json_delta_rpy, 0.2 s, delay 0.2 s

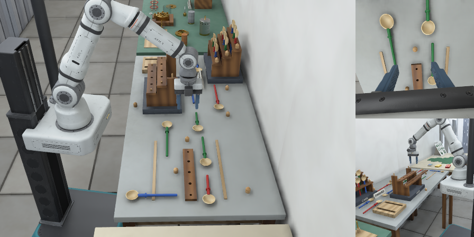R 555 39 1036, 0 0 -100, 98 19 0, 64. Base. Camera 722 -1274 1969, -12 79 -60, 99 16 0

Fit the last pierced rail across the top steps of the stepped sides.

{"arm": {"position": {"x": 7.9, "y": -44.8, "z": -6.0}}}
